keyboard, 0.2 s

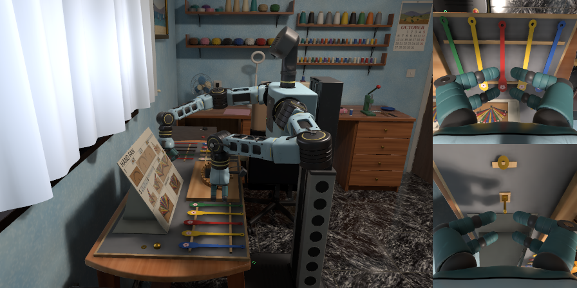R -238 584 1386, -1 98 -20, 100 0 -4, 22, tips 19 -19 109, 19 19 109, -19 19 109, -19 -19 109. L 14 549 978, 0 100 0, -3 0 -100, 14, tips 19 15 109, 19 -15 109, -19 -15 109, -19 15 109. Base. Camera 662, 0 32 95, 100 -1 0

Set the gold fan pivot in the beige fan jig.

R> f7 s7 L> x1
